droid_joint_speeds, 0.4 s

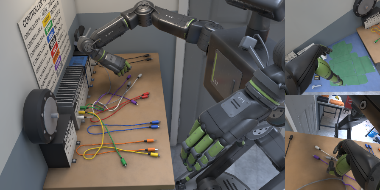R joints 103 52 -119 75 -62 115 59, 380 -416 948, -22 -36 -91, -86 51 0, 15, tips 17 26 106, 17 69 108, 7 43 74, -10 40 66, -21 39 60. L joints 23 119 18 118 116 -79 34, 329 334 1232, 0 0 -100, -100 0 0, 96, tips 15 12 123, 21 -106 124, 4 -106 125, -13 -107 122, -28 -104 102. Torso joints 402. Base. Camera 540 620 1634, -19 -76 -63, -96 26 -2

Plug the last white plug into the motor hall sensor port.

[0.10, 0.57, -0.03, 0.51, -0.06, -0.06, 0.28, 0.84, 0.000, 0.000, 0.000, 0.000, 0.000, 0.000, 0.000, 0.000, 0.000, 0.000, 0.000, 0.000, 0.000, 0.000, 0.000, 0.00, 0.00, 0.00, 0.00, 0.00, 0.00, 0.00, 0.00, 0.000, 0.000, 0.000, 0.000, 0.000, 0.000, 0.000, 0.000, 0.000, 0.000, 0.000, 0.000, 0.000, 0.000, 0.000, 0.000, 0.000, 0.000, 0.000]
